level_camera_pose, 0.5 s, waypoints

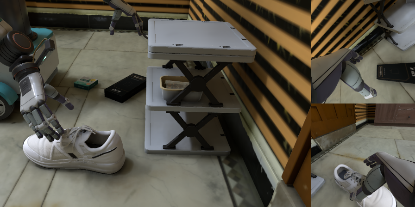R -216 388 550, 61 79 7, 5 4 -100, 93, tips 15 -10 122, 21 103 119, 4 105 123, -13 105 119, -28 102 98. L -103 300 1045, 0 100 0, -100 0 -3, 93, tips 15 10 122, 21 -103 119, 4 -105 123, -13 -106 119, -28 -102 98. Camera 528, 2 52 86, 100 -5 0
R446597388561579507505504400093t500500500i500500500m500500500r500500500l500500500 L474575511500600500400500497093t500500500i500500500m500500500r500500500l500500500

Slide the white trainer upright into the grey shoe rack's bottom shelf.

R446599388559581496494500400093
